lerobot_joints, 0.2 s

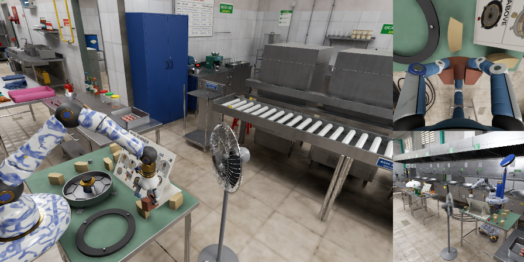R joints -9 43 -33 93 34 56 -22, 548 -96 134, -1 11 -99, 96 -27 -4, 43, tips 0 -28 146, 24 14 145, -29 17 147. Torso joints 593. Base. Camera 275 -875 880, 50 74 -44, 84 -55 3
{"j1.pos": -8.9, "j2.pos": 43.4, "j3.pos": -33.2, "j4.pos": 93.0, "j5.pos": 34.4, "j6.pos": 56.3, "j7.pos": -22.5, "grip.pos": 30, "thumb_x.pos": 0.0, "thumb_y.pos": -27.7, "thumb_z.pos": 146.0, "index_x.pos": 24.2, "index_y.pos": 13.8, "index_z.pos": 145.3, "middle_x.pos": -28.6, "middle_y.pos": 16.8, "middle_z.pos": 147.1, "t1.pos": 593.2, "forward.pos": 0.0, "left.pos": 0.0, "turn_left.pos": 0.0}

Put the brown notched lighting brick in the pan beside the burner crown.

{"j1.pos": -13.5, "j2.pos": 36.2, "j3.pos": -32.2, "j4.pos": 104.2, "j5.pos": 30.6, "j6.pos": 51.5, "j7.pos": -28.4, "grip.pos": 20, "thumb_x.pos": 0.0, "thumb_y.pos": -21.4, "thumb_z.pos": 143.7, "index_x.pos": 16.9, "index_y.pos": 13.1, "index_z.pos": 143.3, "middle_x.pos": -16.0, "middle_y.pos": 7.8, "middle_z.pos": 142.0, "t1.pos": 593.2, "forward.pos": 0.0, "left.pos": -0.1, "turn_left.pos": 0.0}
